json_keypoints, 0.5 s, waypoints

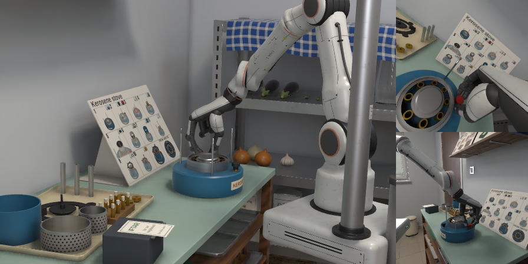R 622 -61 98, 0 1 -100, 93 36 1, 22, tips 20 45 176, 33 89 178, 9 88 178, -14 61 79, -31 60 72. Base. Camera -789 1433 607, 68 -70 -21, -72 -70 2
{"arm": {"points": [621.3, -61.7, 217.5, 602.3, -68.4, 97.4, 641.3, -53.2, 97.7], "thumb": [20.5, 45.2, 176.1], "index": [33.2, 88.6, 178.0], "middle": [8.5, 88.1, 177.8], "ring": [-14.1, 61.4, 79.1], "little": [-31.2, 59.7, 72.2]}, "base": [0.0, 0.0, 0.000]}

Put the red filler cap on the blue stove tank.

{"arm": {"points": [622.4, -61.5, 215.4, 599.8, -69.7, 95.2, 646.1, -51.6, 95.5], "thumb": [20.2, 42.2, 176.4], "index": [33.4, 92.4, 178.1], "middle": [8.5, 91.8, 177.8], "ring": [-14.3, 61.9, 78.7], "little": [-30.7, 59.7, 72.3]}, "base": [0.1, 0.0, 0.000]}
